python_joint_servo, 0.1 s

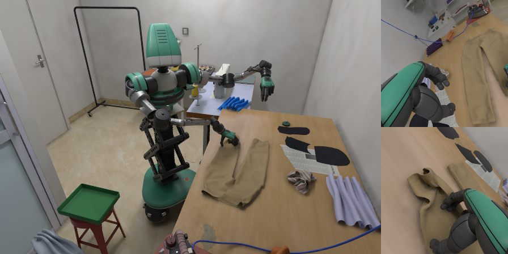R joints 71 -5 -91 66 58 -42 15, 459 241 816, 2 4 -100, 46 89 4, 64, tips 16 5 123, 24 82 126, 6 86 125, -10 40 66, -22 39 60. L joints 55 66 -13 79 94 -87 -35, 525 444 1128, 14 -11 -98, -78 61 -17, 35, tips 15 -22 124, 23 -71 126, 6 -72 125, -10 -40 66, -22 -39 59. Torso joints 268. Base. Camera 1410 -700 1731, -72 48 -51, 56 83 -1
right.servo_j([1.247, -0.084, -1.596, 1.151, 1.017, -0.738, 0.258])
right.gripper.move(0.064)
right.move_thumb(0.016, 0.005, 0.123)
right.move_index(0.024, 0.082, 0.126)
right.move_middle(0.006, 0.086, 0.125)
right.move_ring(-0.010, 0.040, 0.066)
right.move_little(-0.022, 0.039, 0.060)
left.servo_j([0.967, 1.155, -0.218, 1.382, 1.642, -1.514, -0.614])
left.gripper.move(0.035)
left.move_thumb(0.015, -0.022, 0.124)
left.move_index(0.023, -0.071, 0.126)
left.move_middle(0.006, -0.072, 0.125)
left.move_ring(-0.010, -0.040, 0.066)
left.move_little(-0.022, -0.039, 0.059)
torso.move(0.268)
base.move(0.000, 0.000, 0.000)

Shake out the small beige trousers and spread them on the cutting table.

right.servo_j([1.242, -0.088, -1.598, 1.150, 1.007, -0.735, 0.265])
right.gripper.move(0.096)
right.move_thumb(0.019, -0.026, 0.117)
right.move_index(0.024, 0.100, 0.126)
right.move_middle(0.006, 0.100, 0.126)
right.move_little(-0.021, 0.039, 0.060)
left.move_middle(0.007, -0.073, 0.126)
left.move_little(-0.021, -0.039, 0.059)
